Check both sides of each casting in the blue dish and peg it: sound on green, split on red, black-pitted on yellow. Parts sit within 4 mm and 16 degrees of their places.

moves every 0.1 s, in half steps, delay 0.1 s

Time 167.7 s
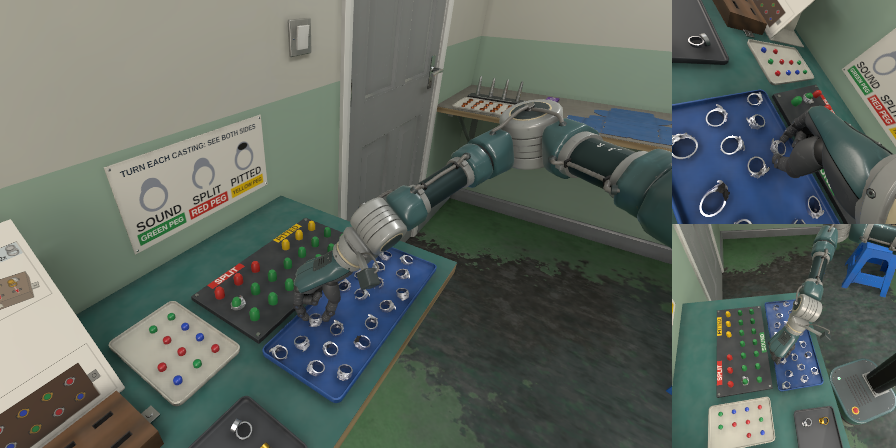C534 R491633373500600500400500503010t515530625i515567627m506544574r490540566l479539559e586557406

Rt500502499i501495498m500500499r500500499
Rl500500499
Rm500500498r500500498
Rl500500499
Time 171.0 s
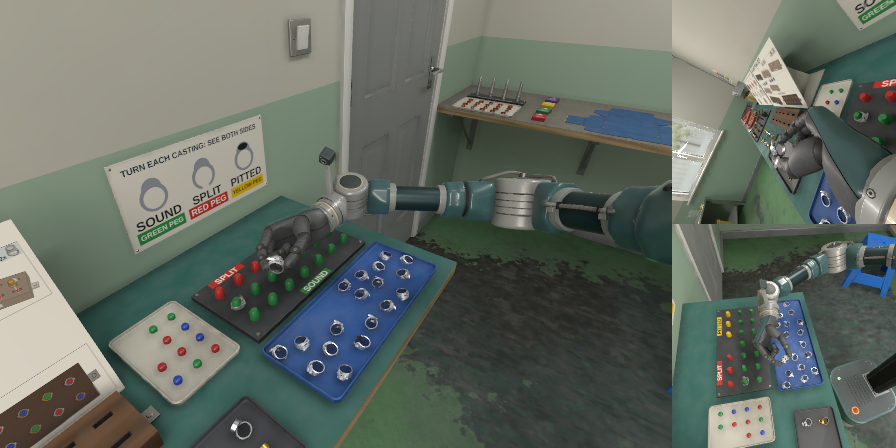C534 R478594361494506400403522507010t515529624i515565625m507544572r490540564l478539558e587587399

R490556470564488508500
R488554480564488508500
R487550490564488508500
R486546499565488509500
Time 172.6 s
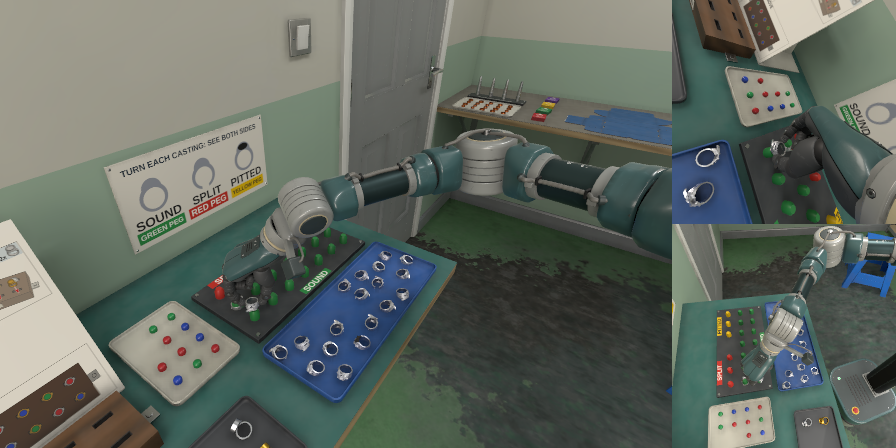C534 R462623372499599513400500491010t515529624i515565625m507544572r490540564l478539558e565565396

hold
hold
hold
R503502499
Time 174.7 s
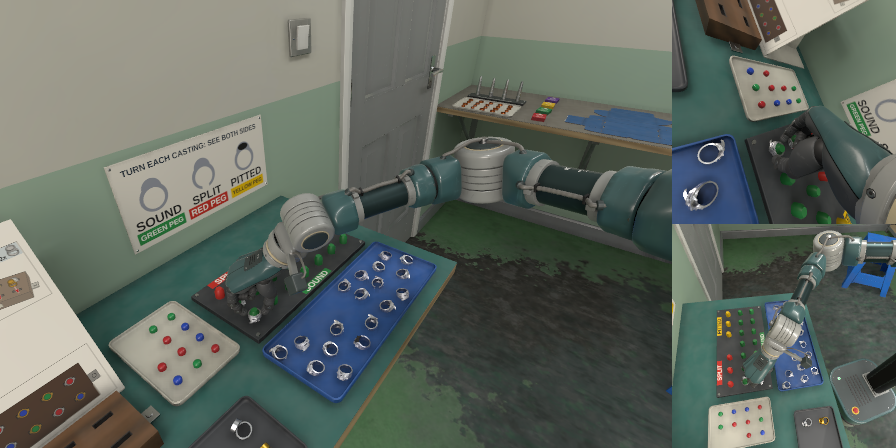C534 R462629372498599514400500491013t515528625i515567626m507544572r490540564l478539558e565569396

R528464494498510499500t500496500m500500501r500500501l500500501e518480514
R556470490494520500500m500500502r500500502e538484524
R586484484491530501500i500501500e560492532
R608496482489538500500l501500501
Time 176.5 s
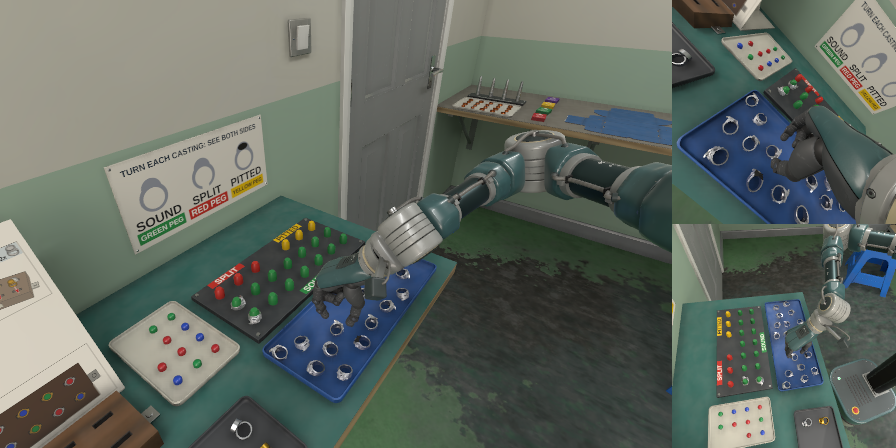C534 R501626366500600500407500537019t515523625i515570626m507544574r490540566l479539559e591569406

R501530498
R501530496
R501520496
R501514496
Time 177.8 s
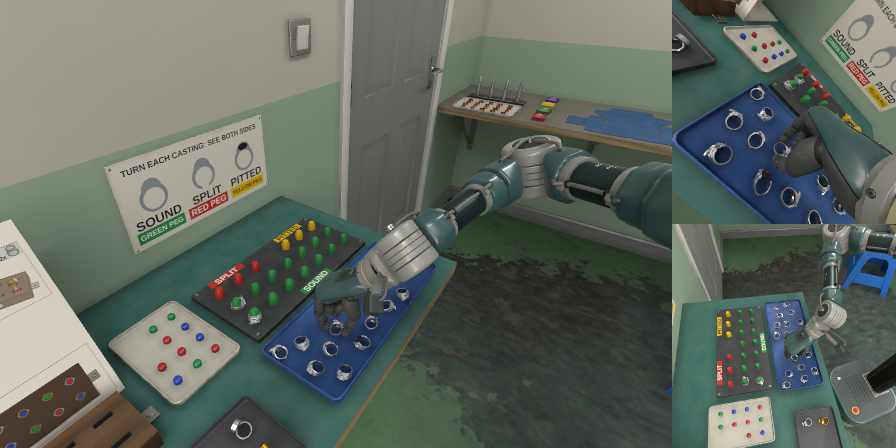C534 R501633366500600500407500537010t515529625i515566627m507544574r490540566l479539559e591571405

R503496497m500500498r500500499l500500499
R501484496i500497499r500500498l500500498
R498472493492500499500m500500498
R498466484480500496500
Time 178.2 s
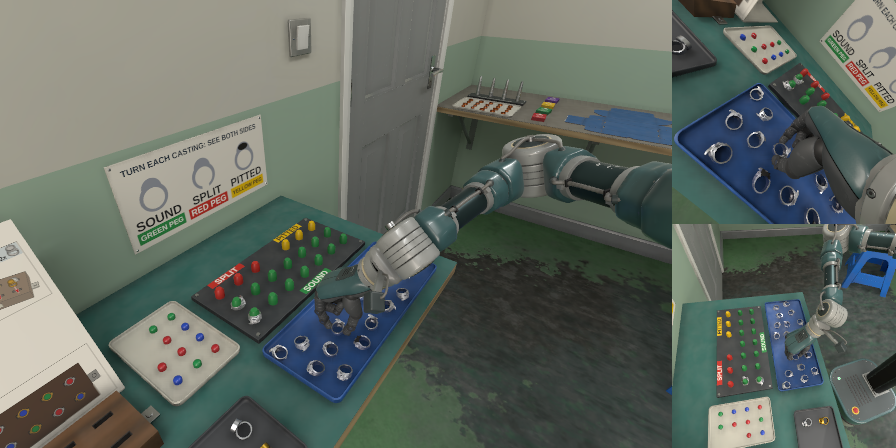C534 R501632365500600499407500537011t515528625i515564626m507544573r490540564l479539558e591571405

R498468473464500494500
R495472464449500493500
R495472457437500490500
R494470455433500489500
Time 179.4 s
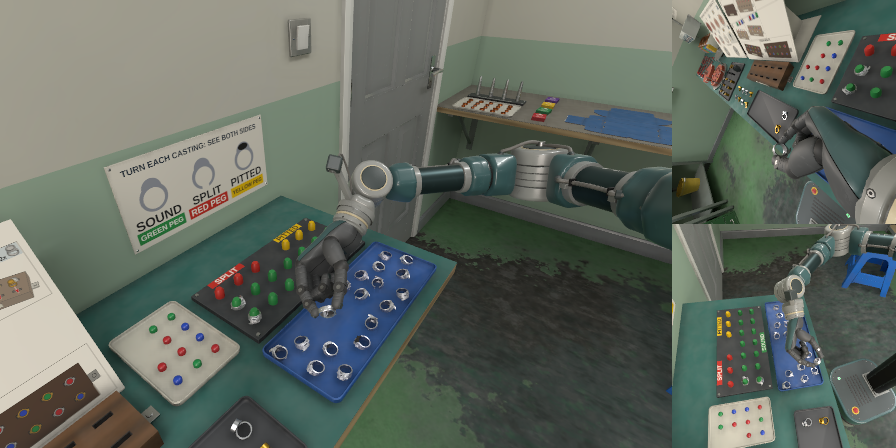C534 R496596346514523404413549499011t515529625i515564626m507544572r490540564l479539558e594574405

R486410525441500492500
R488426525454500492500
R493452519470500495500e487524489
R498478506486500499500
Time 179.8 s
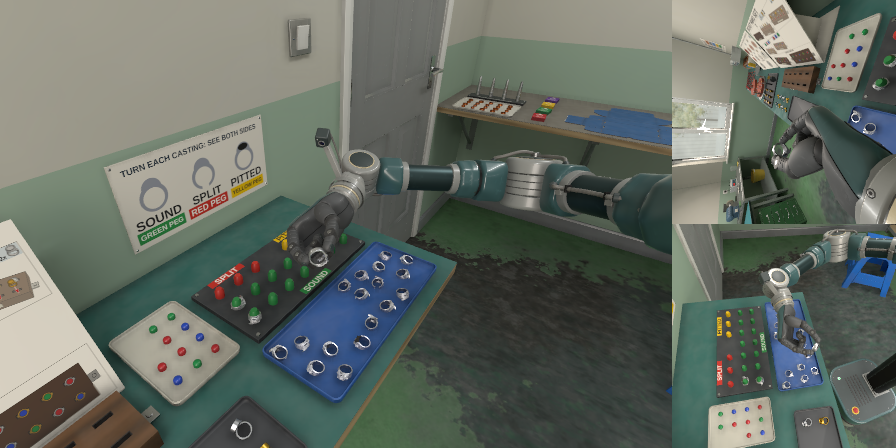C534 R493578352513485402415550481011t515529625i515564626m507544572r490540564l479539558e591579403

R501496498
hold
hold
R488522493513502499500
R472546489527508496500
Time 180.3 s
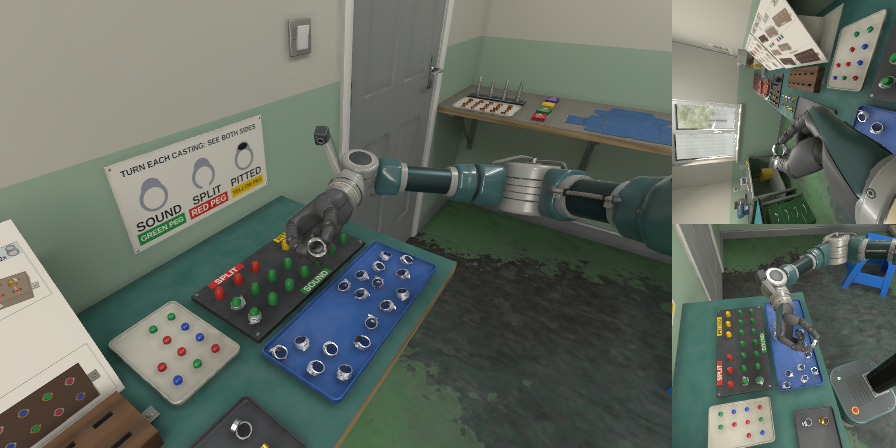C534 R493576352513481403415549479011t515529625i515564626m507544572r490540564l479539558e590581402

R457568489543512495500
R450582495555516496500
R445588508562518494500
R445586519567520494500e465462501
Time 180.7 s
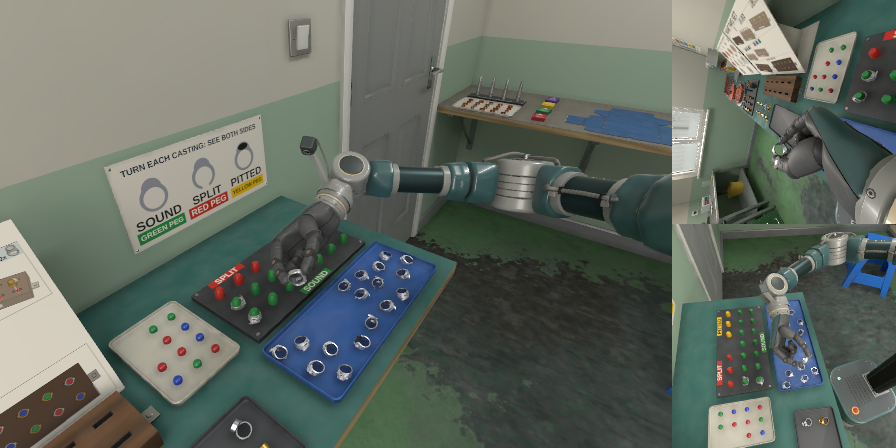C534 R484591351506509401416554500011t515529625i515564626m507544572r490540564l479539558e586578402

R448580533567520494500e461456500
R451572543567520494500
R455560553569520495500
R459550561569520493500
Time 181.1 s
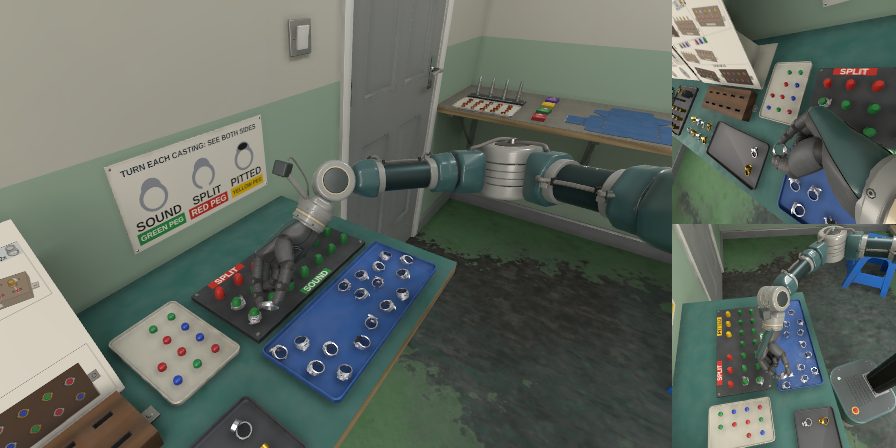C534 R472610359495553415421550536011t515529625i515564626m507544572r490540564l479539558e578571401

R463534567569520495500
R468524571569520495500
R473514573567520494500
R477508568561520494500e457472479
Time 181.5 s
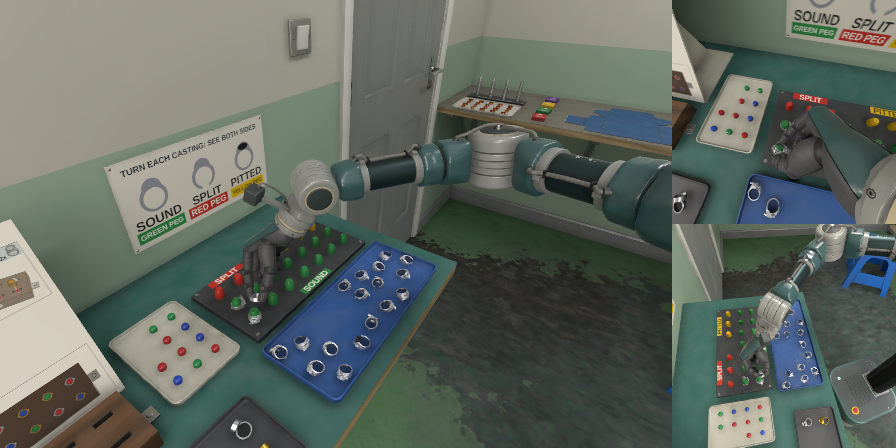C534 R464619374488586451430528566011t515529625i515564626m507544572r490540564l479539558e569563399

R484508556551516496500
R491510539540512496500
R498514521522506498500
R500514506
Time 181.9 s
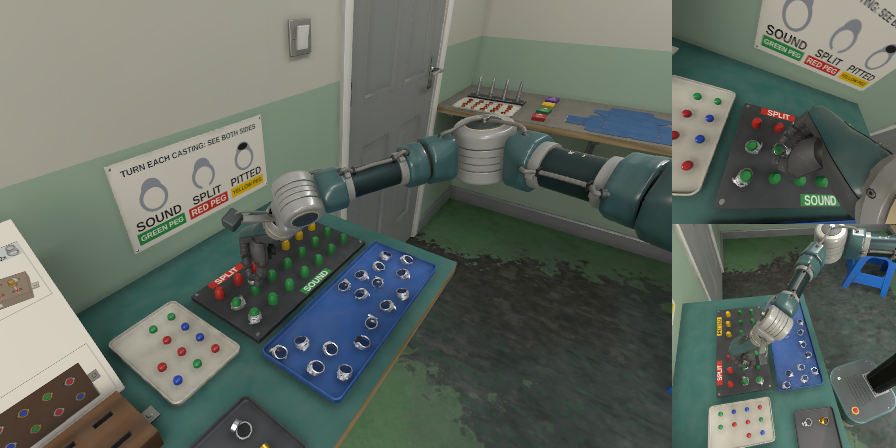C534 R460622388488598487439503579011t515529625i515564626m507544572r490540564l479539558e562559395

R503510499
hold
hold
hold
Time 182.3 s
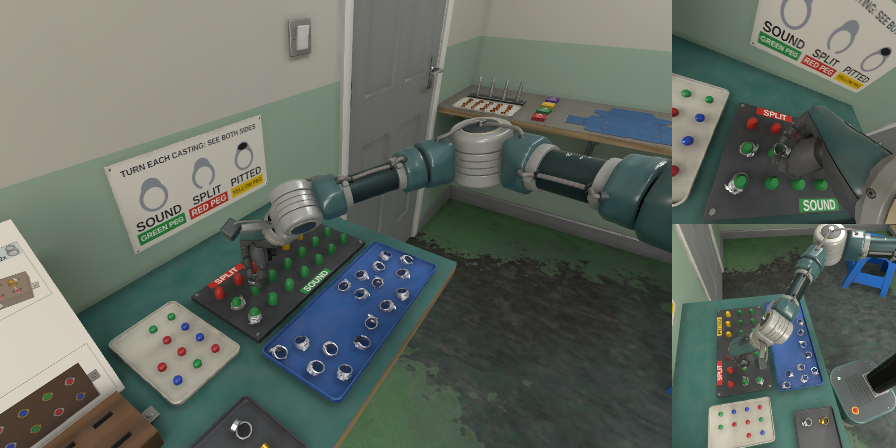C534 R460624389488599490439501580011t515529625i515564626m507544572r490540564l479539558e561560395

R499504497
R498508499
R498514499
R501520498
R501522496
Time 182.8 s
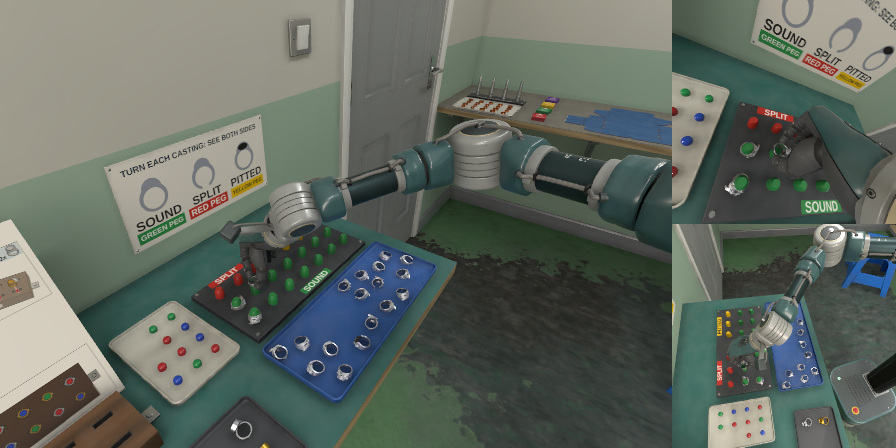C534 R459626390488599490439501580011t515529625i515564626m507544572r490540564l479539558e561561394

R501518496
R501512498
R503508499
hold
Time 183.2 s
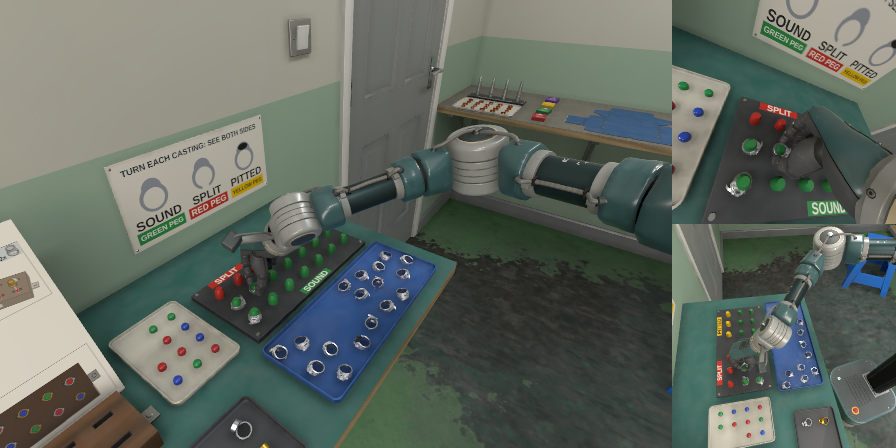C534 R459630389488599490439501579011t515529625i515564626m507544572r490540564l479539558e560564394

hold
hold
Rt500502500i500498500
R501496498t499500500i500499500
R501492498t500499500i500501500
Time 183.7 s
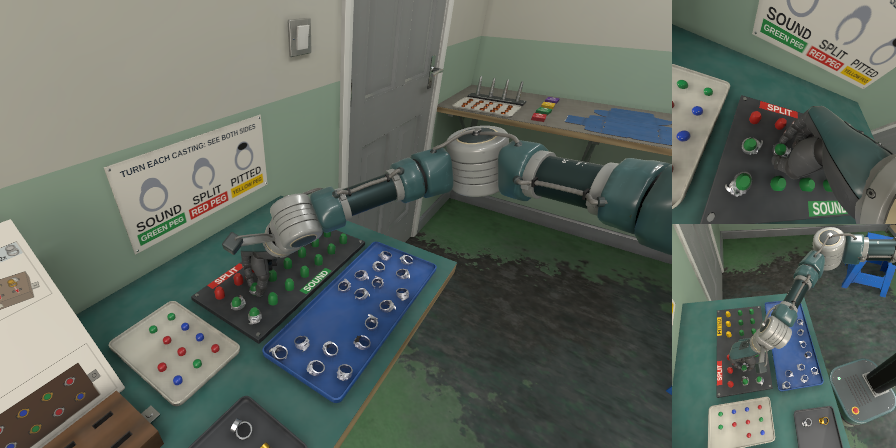C534 R460631390488599490439501580011t515528625i515564626m507544572r490540564l479539558e560564394

R501488498t500498500i500502500
R501476496t501498500i500503500
R504466495t501497500i500503500e500478504
R524464488503494499500t500496499i500505499m500500501r500500501l500500501
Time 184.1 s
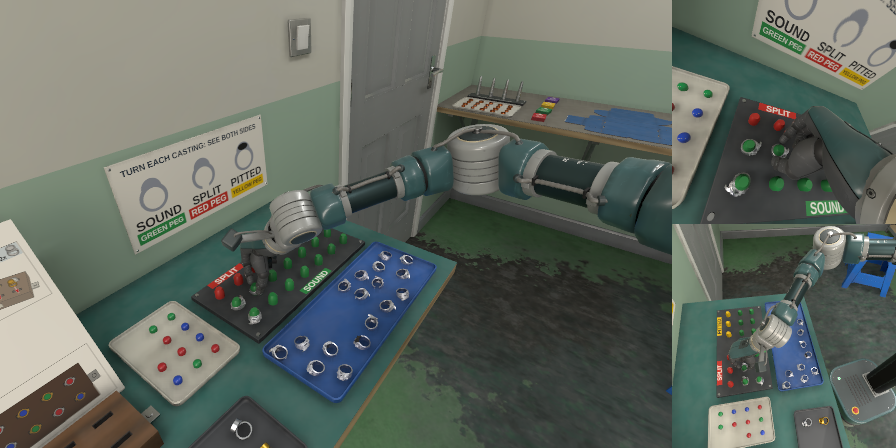C534 R460628390488599490439501580014t515526625i515566626m507544572r490540564l479539558e561563394

R549472480503488497500t500498499m500500502r500500502
R576484472506480496500i500502500l500500502
R593494466506474496500
R606498460507472494500e579492535
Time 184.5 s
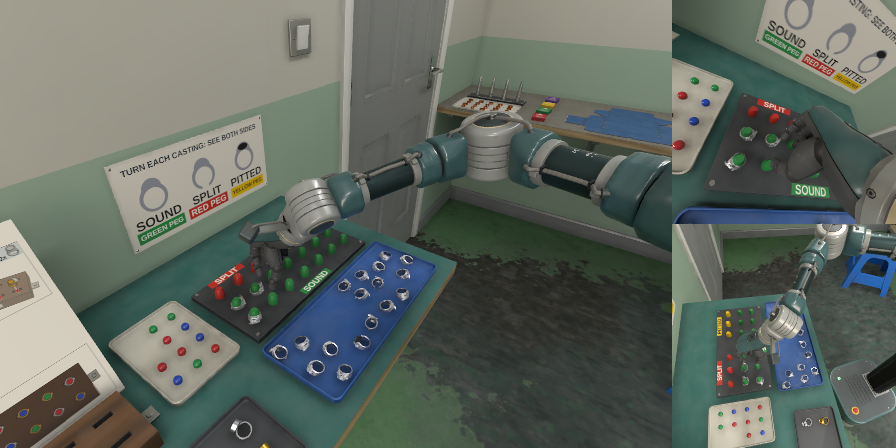C534 R469623386490599492433499574019t515524624i515571625m507544573r490540565l478539559e568559399

R613500458507470494500e584488533
R614500457507468494500e587486530
R614504457505468493500e586494523
R609506457505470493500e585496518
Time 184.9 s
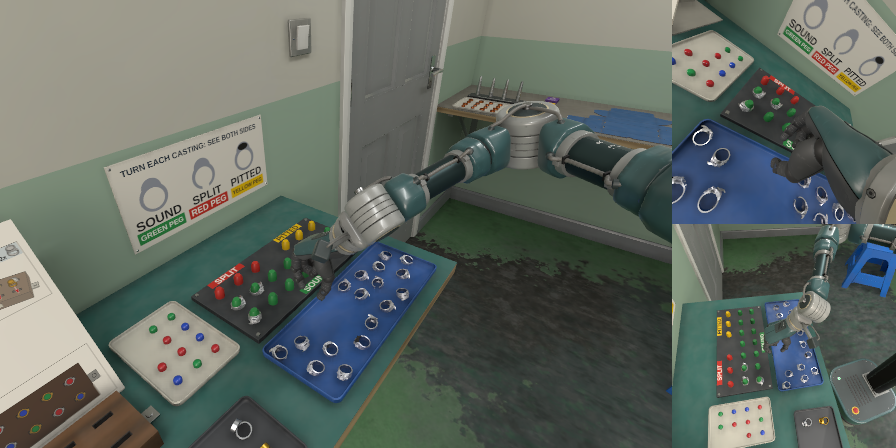C534 R492623378495600496419498558019t515524624i515570626m507544574r490540566l478539560e586556406

R604514459507472494500e575504510
R584520466504476495500e564502508
R562516475504482495500e544504502
R534508485e527504502
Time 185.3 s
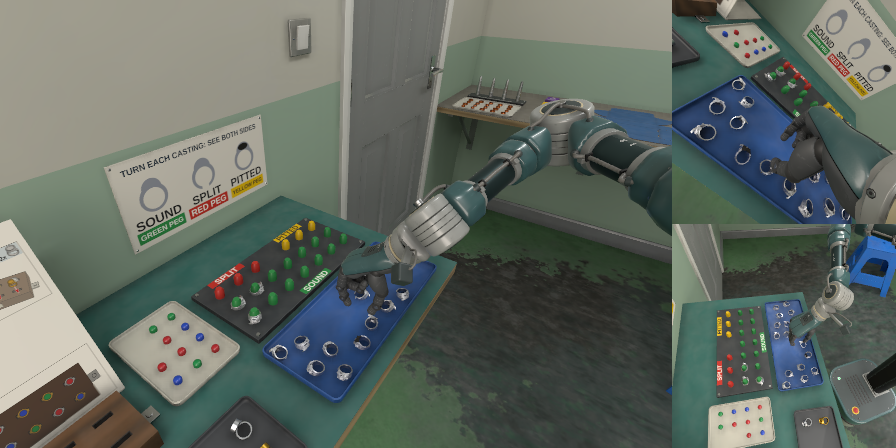C534 R513625371499600499409499541019t515524624i515570626m507544574r490540566l478539560e601556409

Re509502499
R501502496
hold
R501502498
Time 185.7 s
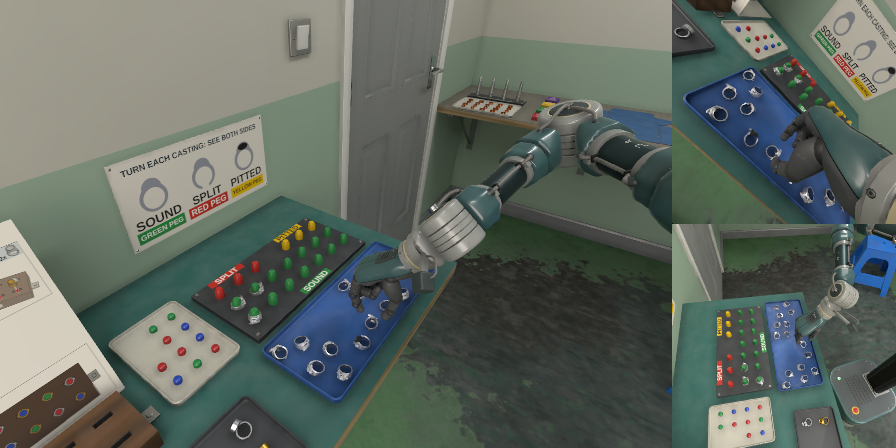C534 R517626369500600501407500538019t515524624i515570626m507544574r490540566l478539560e604557409

R501510498
R501522498
R501526498
R501526498
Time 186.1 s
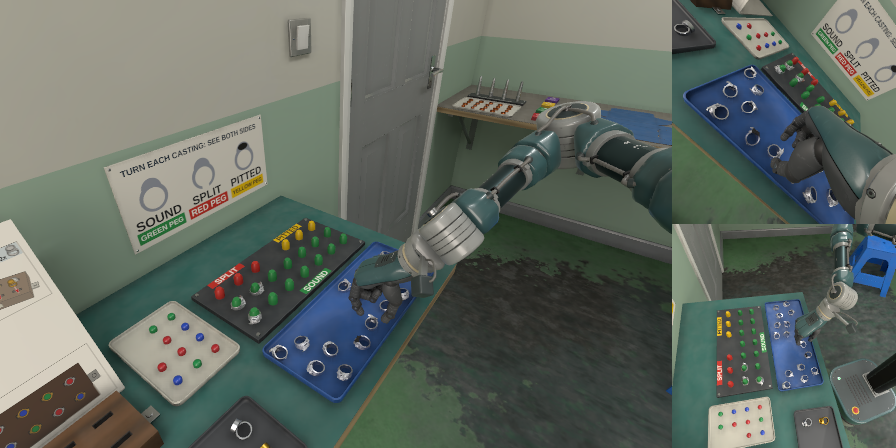C534 R517629369500600500407500538019t515524624i515570626m507544574r490540566l478539560e604558409

R501520498
R501514496
R501506496
hold
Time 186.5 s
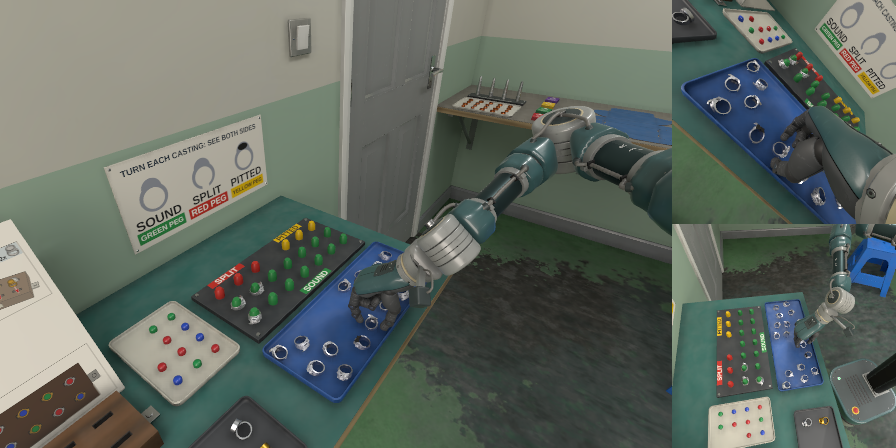C534 R517634369500600500407500538019t515524624i515570626m507544574r490540566l478539560e603560409

Ri500500499
hold
Rt500502501i500495500
Rt500504500i500496500
R501500498t500504500i500496500
Rt499505500i500494500
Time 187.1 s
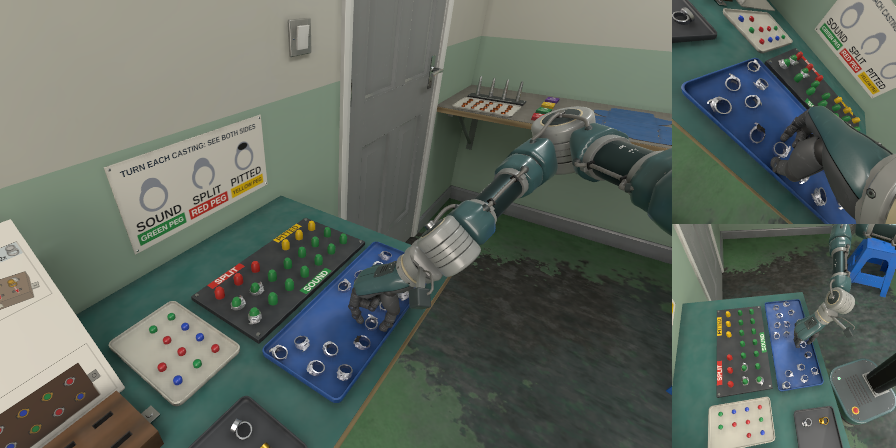C534 R517634369500600500407500538016t515525624i515569626m507544574r490540566l478539560e603560409

Rt500504500
Rt500504500i500494500
Rt500500499i500496499
Rt500501499i501495498r500500499l501500499
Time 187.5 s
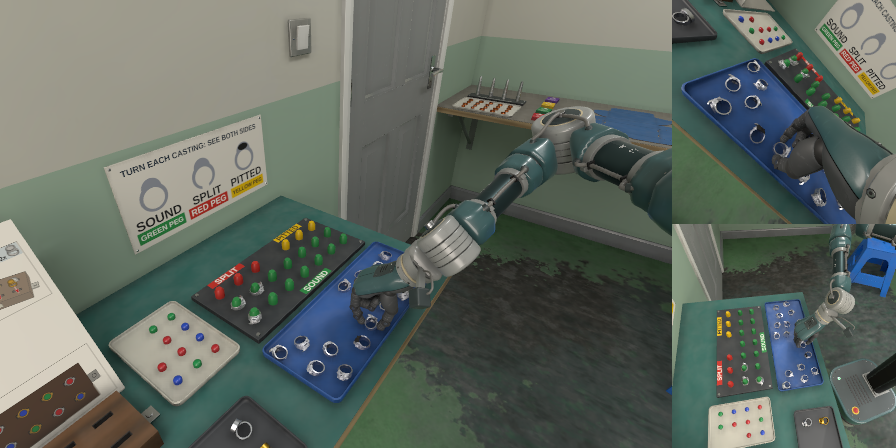C534 R517634369500600500407500537011t515529625i515566626m507544574r490540566l478539560e603560409

R503500499m499500499
R501490496t500503500m499500498r500501498l500500498
R500478496497500501500i500497500
R492466486486500503500
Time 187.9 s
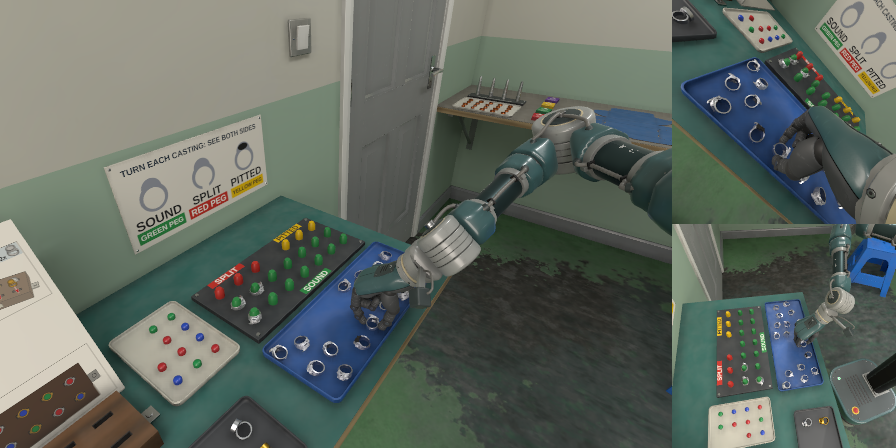C534 R517633369500600500407500538011t515528624i515564625m506544573r490540565l479539558e603560409

R484460474471500504500
R474460462455498504500e514480503
R468460455442498505500
R465458452433500506500
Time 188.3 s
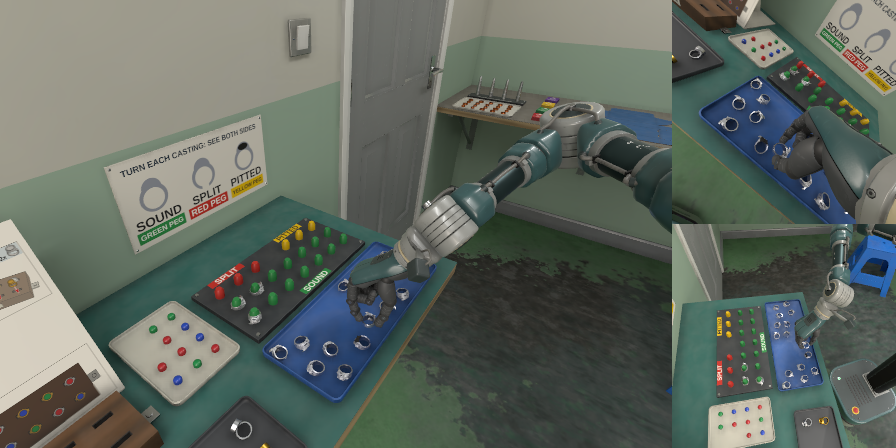C534 R514626364498598481407505537011t515528625i515564626m506544572r490541564l478539558e606557409

R463454453431500507500
R463446458428500508500
R463434464428500508500e503520499
R465422475428500508500e506544496
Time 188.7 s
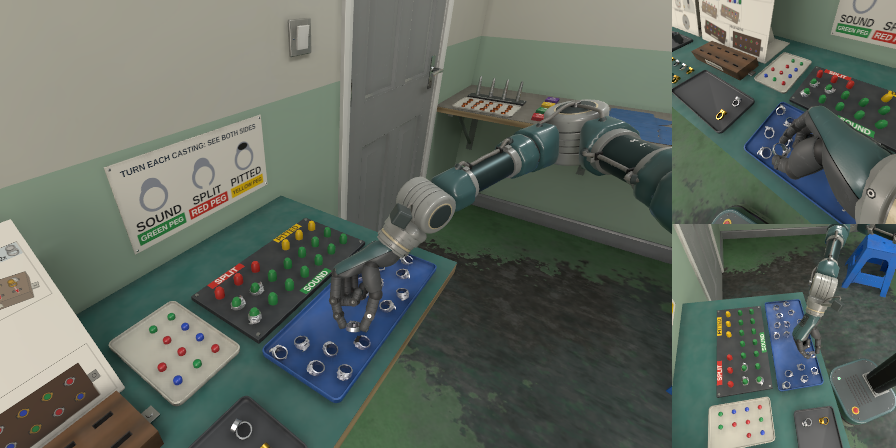C534 R506615353494577437406518530011t515528625i515564626m506544572r490541564l478539558e606557409

R465414484428500508500e502550494
R469406496428500508500e498548493
R469398507430500509500e495550491
R472396521431500507500e490560487
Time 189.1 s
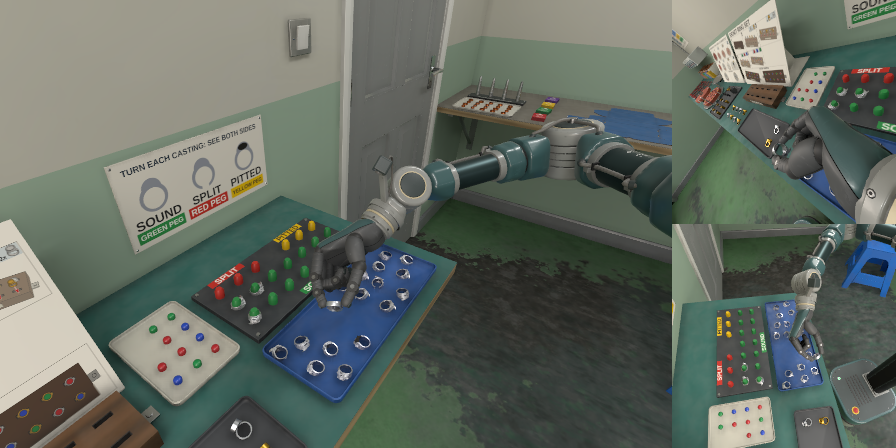C534 R499596349491536407405525519011t515528625i515564626m506544572r490541564l478539558e606565408

R476402529435498507500e488570482
R481418531446498507500e486566482
R487438527459500505500e488554482
R495466513476500501500e492534488
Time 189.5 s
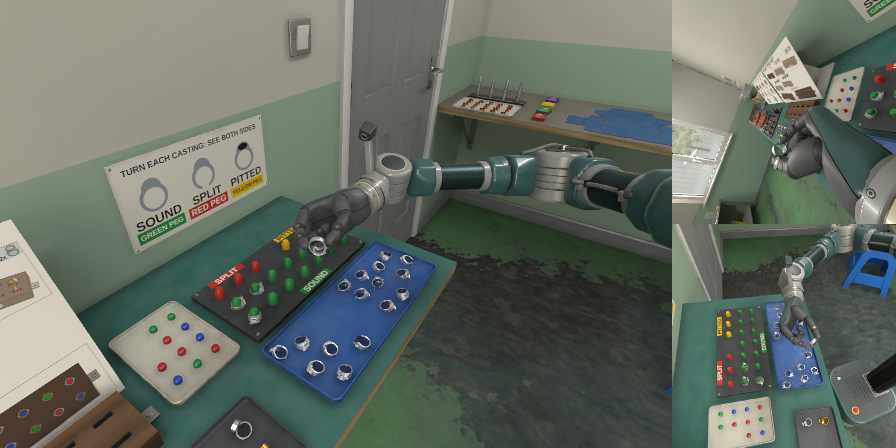C534 R493575355491491401404526507011t515528625i515564626m506544572r490541564l478539558e604577405

R499488502
hold
hold
R487522489512504496500e491506496
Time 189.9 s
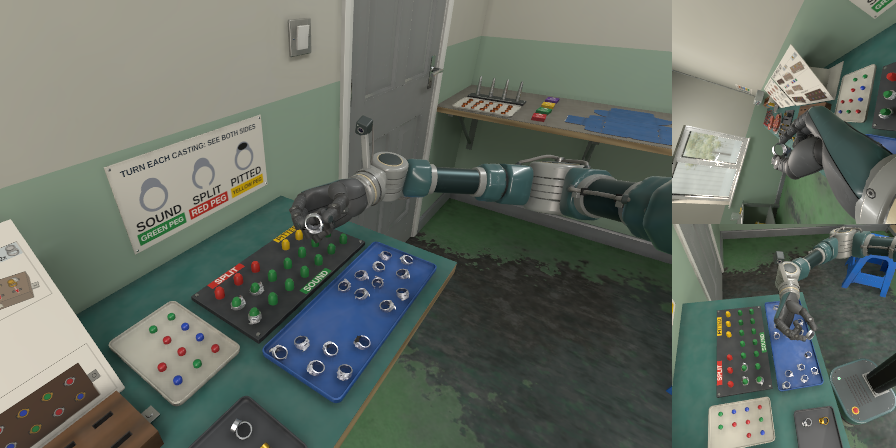C534 R493570357491481402403526504011t515528625i515564626m506544572r490541564l478539558e603581404

R472546483527508491500e481500499
R457570479541512484500
R450584485551514479500
R448590495558518478500
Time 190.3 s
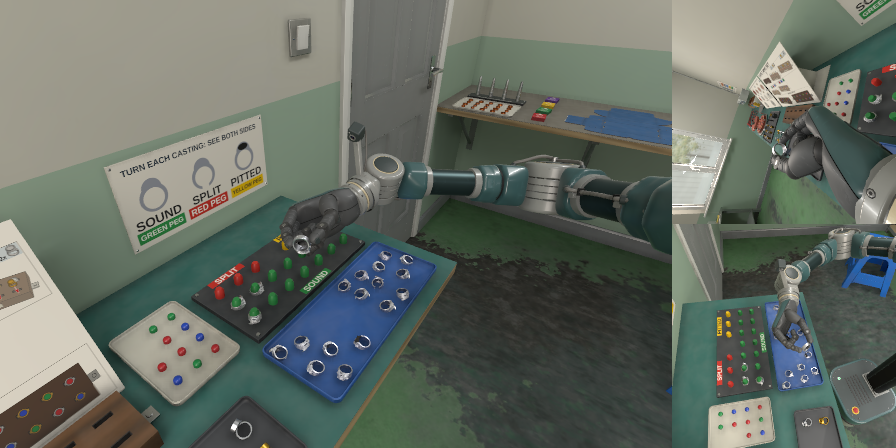C534 R487579355485498401406530513011t515528625i515564626m506544572r490541564l478539558e600580404

R451592504563518477500
R457588515564518478500
R464580527564520478500
R471570536564520478500
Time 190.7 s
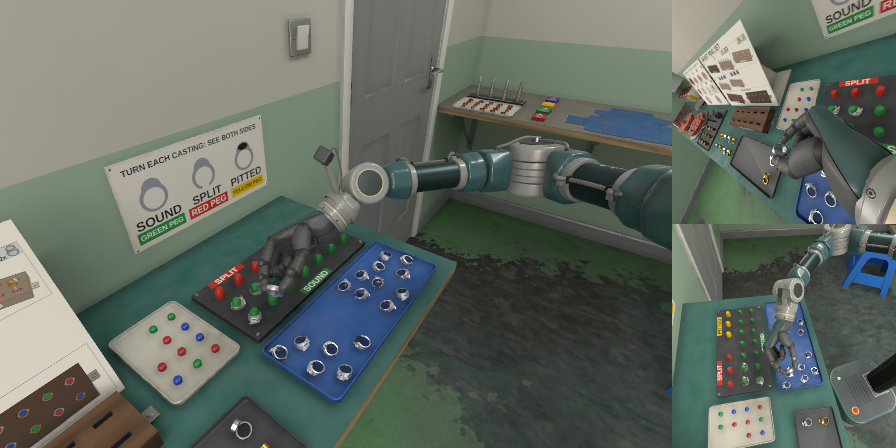C534 R476600356477542412414534538011t515528625i515564626m506544572r490541564l478539558e590571405

R476560544564520478500
R480548550565520476500e443466486
R485536554563520475500
R491526557563518477500
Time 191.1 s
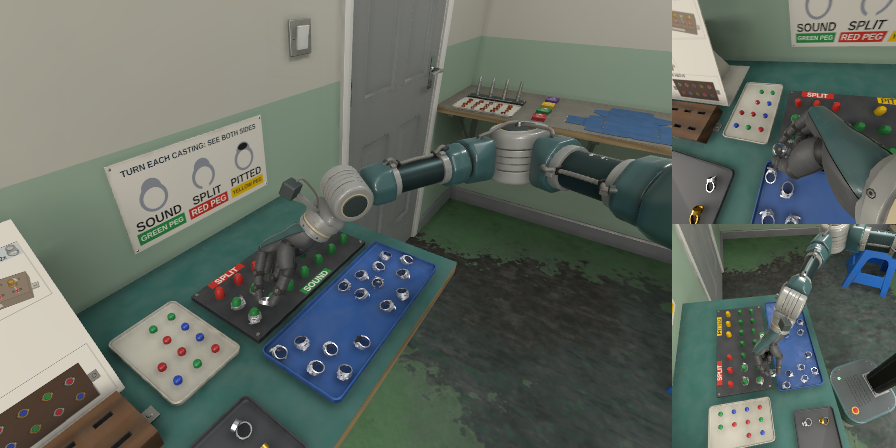C534 R470615367477579443426524563011t515528625i515564626m506544572r490541564l478539558e579563404

R498522553557516480500
R502520544548514482500
R503520531536510486500
R502520516521506491500
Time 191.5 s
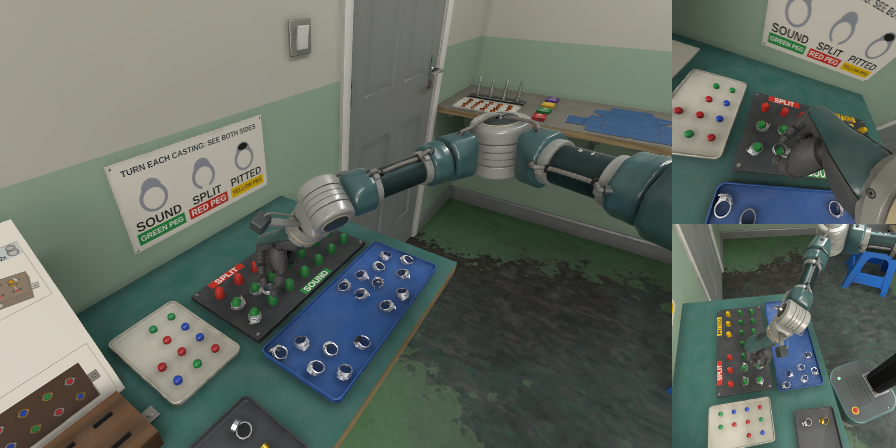C534 R469621380485597481437505578011t515528625i515564626m506544572r490541564l478539558e569559400

R503516503
R503510497
hold
hold
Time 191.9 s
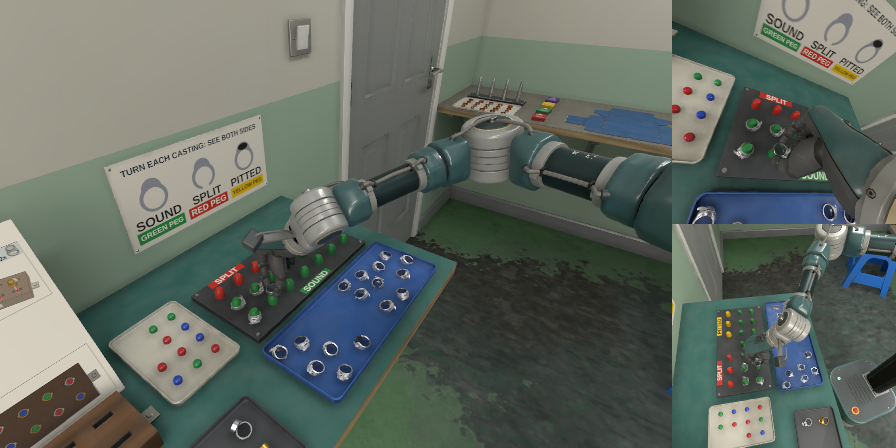C534 R470624383489599490439501579011t515528625i515564626m506544572r490541564l478539558e567560398

R501504498
R500508500
R500514500e495504496
R501518498e495506496
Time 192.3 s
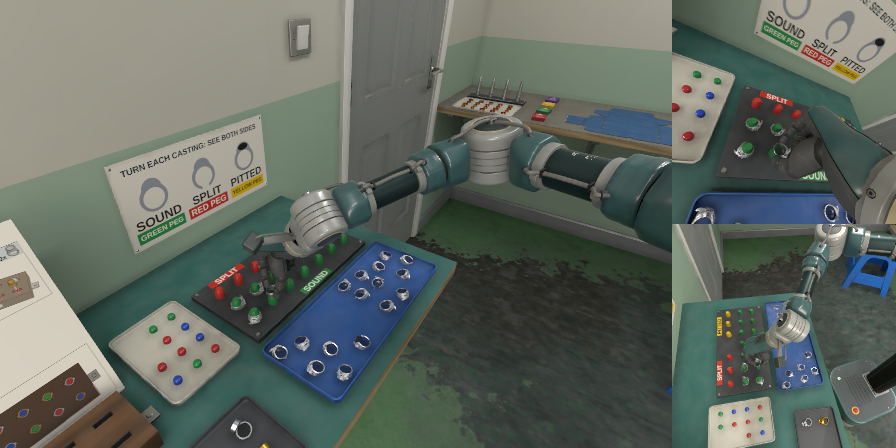C534 R469626383489599490439501579011t515528625i515564626m506544572r490541564l478539558e567561398

R501522496e495510496
R501522496e497512497
R501512498e496504499
R501506496502500501500e496502499
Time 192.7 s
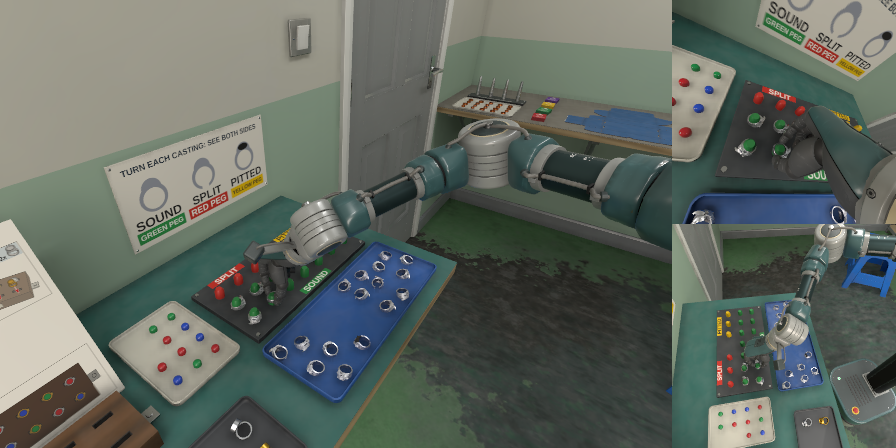C534 R469630383489599490439501579011t515528625i515564626m506544572r490541564l478539558e566562397

R501502496e498502499
Re499506497
hold
hold
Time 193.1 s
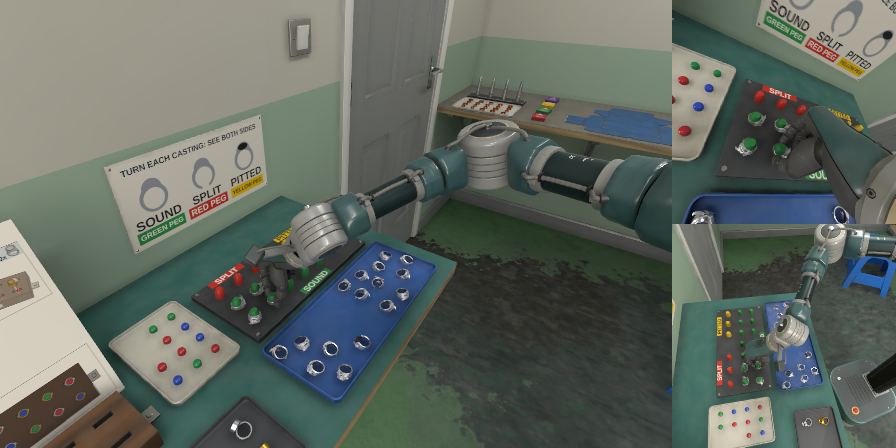C534 R469631383489599491439500579011t515528625i515564626m506544572r490541564l478539558e566563397

R501498498t501502499i500498499
R501496498t500501500i500499500
R501492498t500499500i500501500
R501488496t500499500i500502500
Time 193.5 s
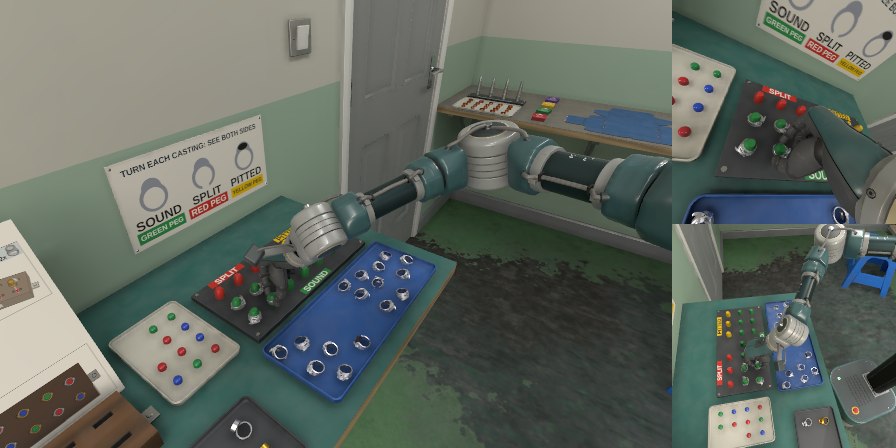C534 R469631383489599491439500579012t515528625i515565626m506544572r490541564l478539558e566563397

R501476496t500498500i500502500
R505466498t500497500i500503500
R522464498501502498500t500496500i500505500m500500501r500500501l500500501
R546472497501506496500m500500502r500500502e528480517
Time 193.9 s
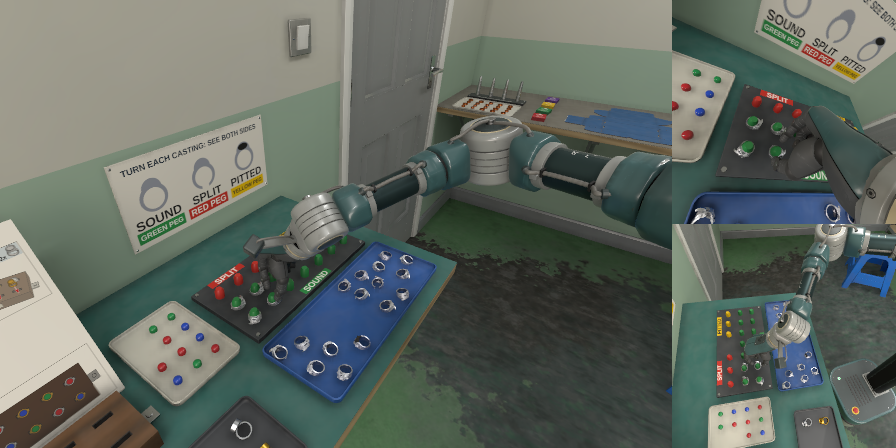C534 R470625383489599491439500580015t515525625i515567626m506544572r490541564l478539558e567561398

R573484494504508495500t500499500l501500502e541484522
R593494494505510493500e551492524
R604498493505512493500r500499501e559492525
R608500493505514493500
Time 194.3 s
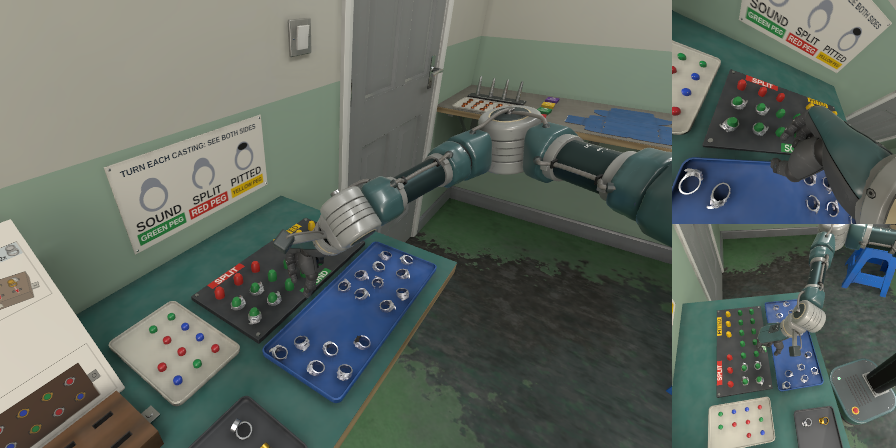C534 R486623382492599494445500583019t515523625i515570626m506544574r490541566l479539560e575558402

R610498494506514491500
R611502492504512491500
R605508494504512491500i499499500
R599516494503512493500e554498510
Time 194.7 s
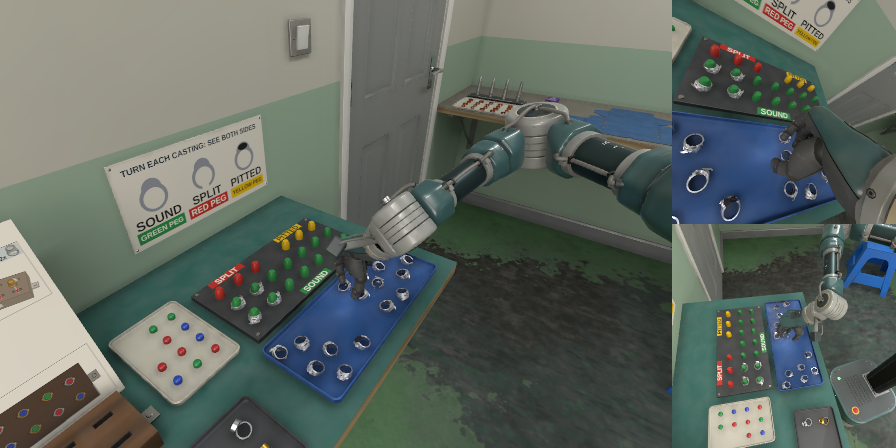C534 R509623381496600498453500588019t515524625i515570626m506544574r490540566l479539560e588557407

R582518494503510493500e543502506
R561514494504508495500e531506504
R532510495e516504502
R512504498
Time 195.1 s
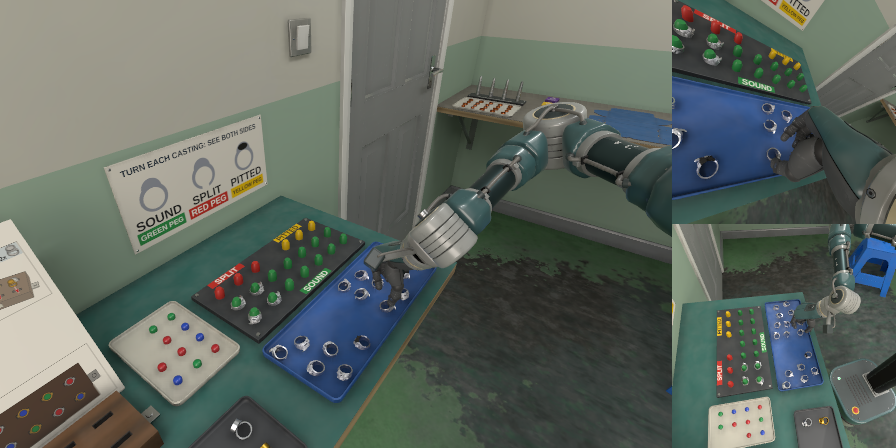C534 R525626381500600500459499591018t515524625i515570626m506544574r490540566l479539560e597558408

hold
Rm500500501
R501500496
R500510496
R499522497
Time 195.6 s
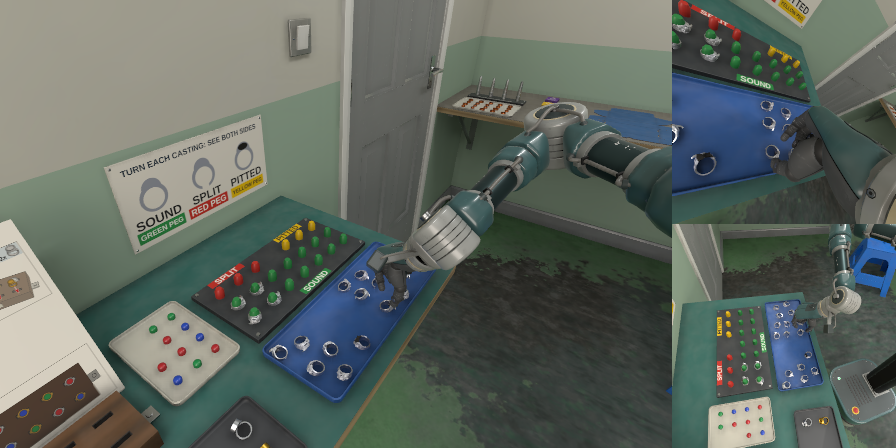C534 R525627381500600501459499591018t515524625i515570626m506544574r490540566l479539560e598558408

R501528498
R503526499
R501520498
R501514498
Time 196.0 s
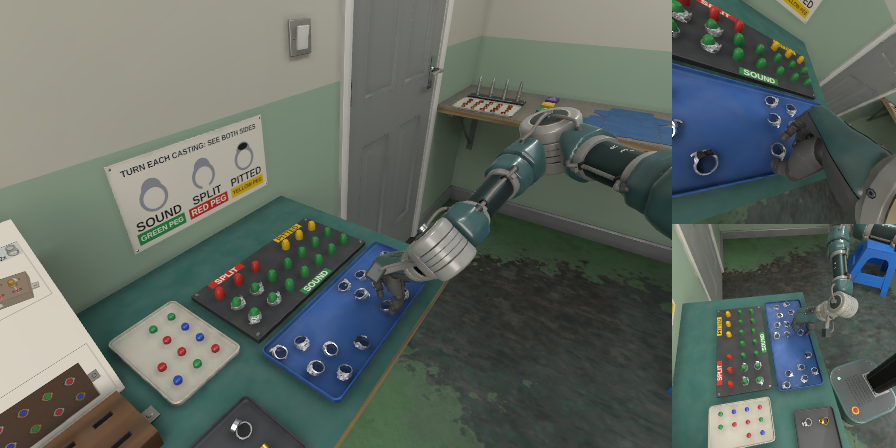C534 R525632381500600501459499591018t515524625i515570626m506544574r490540566l479539560e597560408

hold
hold
hold
R499500497500490500500
R499500497500482500500
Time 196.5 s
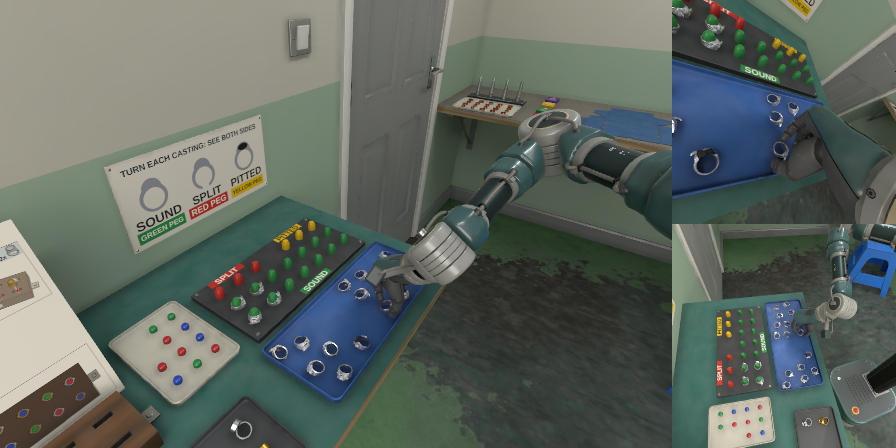C534 R525634381500600501459499591018t515524625i515570626m506544574r490540566l479539560e597561408

R501500496500486500500
hold
Ri501500499
hold
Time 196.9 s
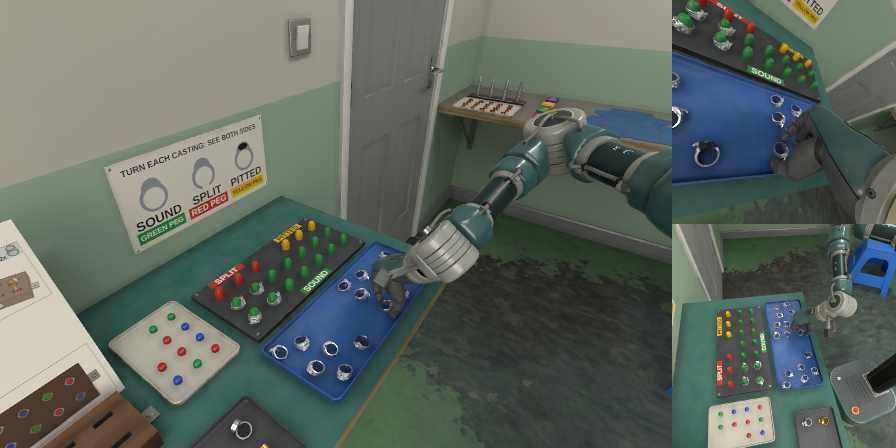C534 R525634381500600501451499587018t515524625i515570626m506544574r490540566l479539560e599561408

Rt500504500i500495500
R501498498t500506500i499497500
Ri499496500
Rt500505500i500495500
Rt500505500
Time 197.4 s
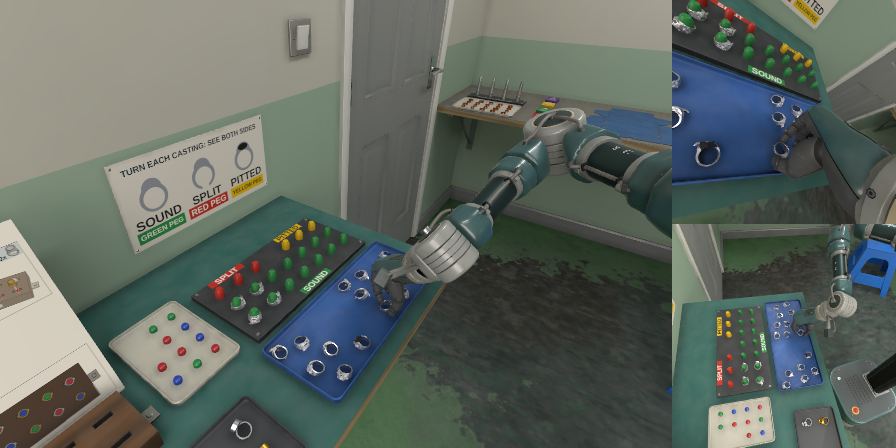C534 R525634381500600500451500587012t515528625i515567625m506544575r490540566l479539560e599561408

Rt500501500i500499500
R501498498t500502499i500498499m500500498r500500499l500500499
R501490498r500501498l500500498
R498478495497500501500t500504499i500495499m500500498
